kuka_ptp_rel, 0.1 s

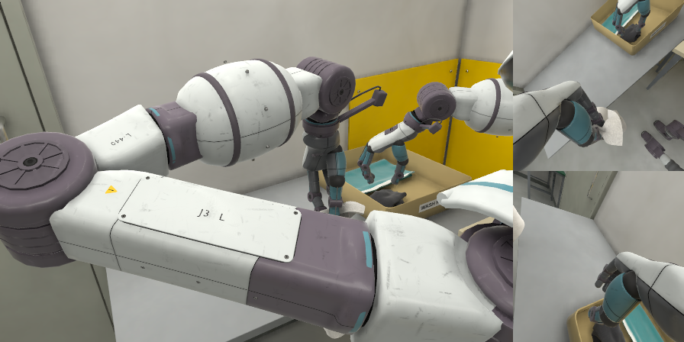R joints 103 63 -70 121 78 -62 13, 655 -181 182, -1 0 -100, 71 70 0, 46, tips 21 25 153, 30 91 155, 6 91 154. L joints 142 58 -91 138 104 -90 71, 434 146 300, -48 8 -87, -86 15 49, 0, tips 11 -44 153, 29 -60 154, 2 -67 157. Torso joints 406. Base. Camera -85 524 704, 83 -35 -44, -42 -90 -8

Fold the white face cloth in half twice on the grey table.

R: PTP_REL {A1 0.06, A2 0.00, A3 0.03, A4 0.05, A5 0.01, A6 -0.06, A7 0.05}
R: GRIP(45.4)
R: SET_thumb({thumb_x -0.1, thumb_y 1.4, thumb_z 0.0})
L: PTP_REL {A1 1.30, A2 0.00, A3 1.41, A4 -1.30, A5 1.69, A6 -1.24, A7 -2.07}
